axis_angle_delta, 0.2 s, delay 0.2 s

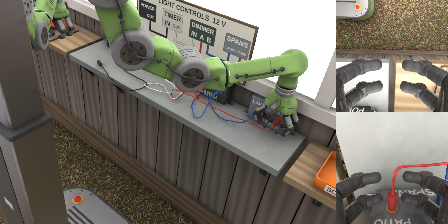R 505 -507 41, 7 0 -100, 1 100 1, 28, tips 18 -22 131, 18 23 131, -18 22 131, -18 -22 131. L 351 408 90, 0 0 -100, 0 100 0, 27, tips 18 21 131, 18 -21 131, -18 -21 131, -18 21 131. Base. Camera -416 -766 760, 63 48 -61, 64 -76 7

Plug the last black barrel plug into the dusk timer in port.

right position: -0.4 0.1 1.0; gripper: 2.6; thumb: 0.0 0.0 0.0; index: 0.0 -0.2 0.0; middle: 0.0 0.0 0.0; ring: 0.0 0.1 0.0
left position: 0.4 -1.1 -0.1; rotation: 0.00 -0.09 1.00 4.8; gripper: 2.6; thumb: 0.0 0.0 0.0; index: 0.0 0.0 0.0; middle: 0.0 -0.1 0.0; ring: 0.0 0.1 0.0
base: 0.0 0.0 0.0
